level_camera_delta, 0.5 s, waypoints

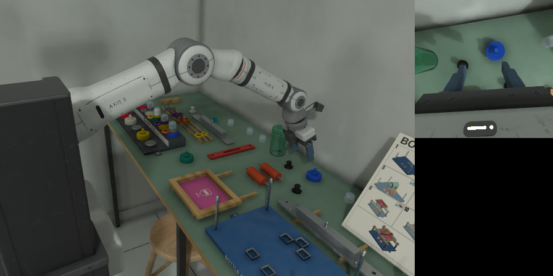R 344 534 971, 35 92 17, 44 0 -90, 66. Base. Camera 631, 2 45 89, 100 -3 0

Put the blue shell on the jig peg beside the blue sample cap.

R539538486500500498501 B500500500
